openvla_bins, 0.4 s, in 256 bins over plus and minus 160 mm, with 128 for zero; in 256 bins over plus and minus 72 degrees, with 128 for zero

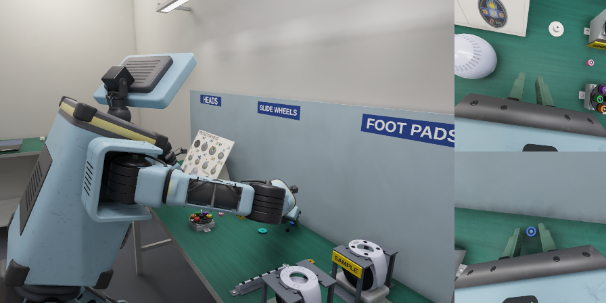R 262 282 1183, 45 57 69, 77 15 -62, 34. L -199 154 1374, 44 79 42, 43 22 -88, 23. Base. Camera 578, 1 -97 -24

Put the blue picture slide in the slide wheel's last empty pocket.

128 129 128 128 128 128 27 128 128 128 128 128 128 53 128 128 128
